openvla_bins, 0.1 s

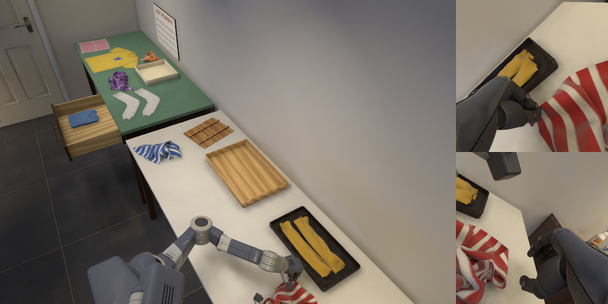R 260 640 1165, 37 66 66, 92 -38 -13, 35, tips 15 22 124, 21 72 125, 4 72 125, -13 73 122, -28 75 109. L 273 532 1374, 5 73 68, -91 31 -27, 0, tips 14 -43 126, 22 -48 125, 3 -54 127, -13 -47 122, -27 -48 109. Base. Camera 2159, 0 -75 -66

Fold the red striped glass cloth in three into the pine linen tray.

129 129 123 128 123 124 94 128 128 128 128 128 128 128 128 128 128 128 128 128 128 128 126 122 124 129 129 125 0 128 128 128 128 128 128 128 128 128 128 128 128 128 128 128 128 128 128
